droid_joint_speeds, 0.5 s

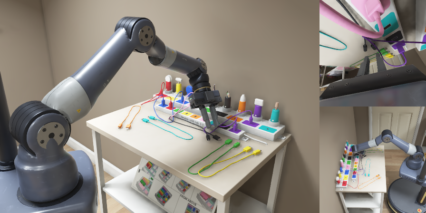R joints -27 63 50 -36 87 122, 610 135 54, 3 -64 -77, 100 5 0, 22. Torso joints 435. Base. Camera 151 -653 481, 29 88 -37, 95 -31 0

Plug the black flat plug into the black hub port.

[-0.08, -0.13, 0.36, -0.24, -0.33, -0.09, 0.80, 0.000, 0.000, 0.000, 0.000]
